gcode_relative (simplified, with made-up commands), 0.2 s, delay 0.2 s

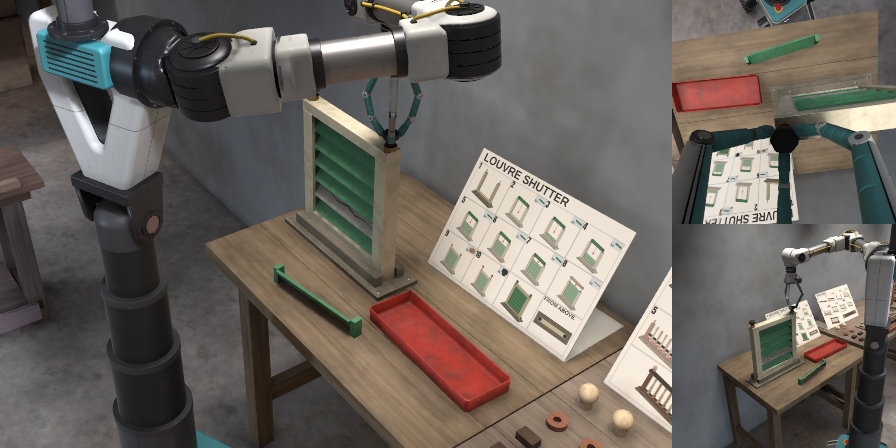R 507 -272 385, -1 0 -100, 88 47 -1, 29, tips 0 -20 199, 18 10 199, -18 11 199. Base. Camera -870 -965 1206, 71 42 -56, 52 -86 0

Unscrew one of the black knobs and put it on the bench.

G91 G1 X0.1 Y0.2 Z0.4 A0.2 B0.2 C22.9 S14.4
M100 (thumb) 0.0 3.0 -1.0
M100 (index) -3.4 -2.4 -1.9
M100 (middle) 3.6 -1.7 -1.9
